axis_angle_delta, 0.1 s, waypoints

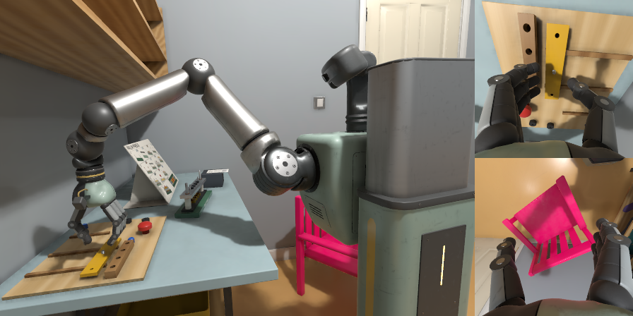R 485 -429 134, 0 0 -100, 0 100 0, 126, tips 0 -75 145, 23 74 147, 0 74 147, -23 74 147. L 149 688 70, 0 0 -100, 12 99 0, 45, tips 0 32 145, 23 -31 146, 0 -31 146, -23 -30 146. Base. Camera -491 492 338, 95 -26 -15, -27 -96 -6

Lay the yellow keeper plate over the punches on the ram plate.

right position: 0.0 0.0 0.0
left position: 0.1 0.3 -3.1; rotation: 0.34 0.17 -0.93 0.2; gripper: 4.5; thumb: 0.0 0.0 0.0; index: 0.0 0.0 0.0; middle: 0.0 0.0 0.0; ring: 0.0 0.0 0.0
base: 0.0 0.0 0.0
